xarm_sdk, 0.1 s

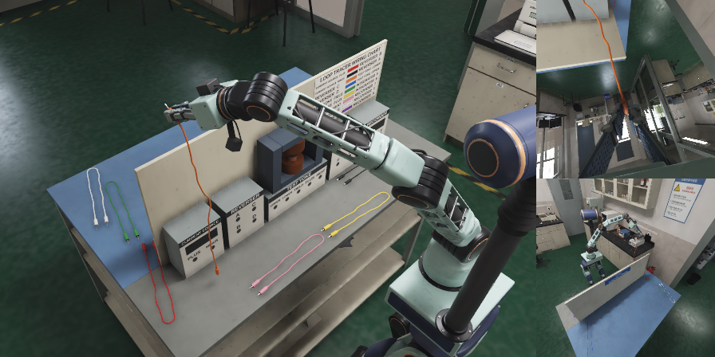R 555 467 1496, 85 19 -50, -21 98 0, 11. Base. Camera -190 854 2096, 53 -47 -70, -66 -75 0
arm.set_servo_cartesian([554.6, 466.8, 1496.2, 179.5, 60.2, -168.0])
arm.set_gripper_position(67)
base.move(0.0, 0.0, 0.0)

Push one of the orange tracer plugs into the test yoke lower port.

arm.set_servo_cartesian([554.5, 466.8, 1496.3, 179.5, 60.3, -168.0])
arm.set_gripper_position(0)
base.move(0.0, -0.2, 0.0)
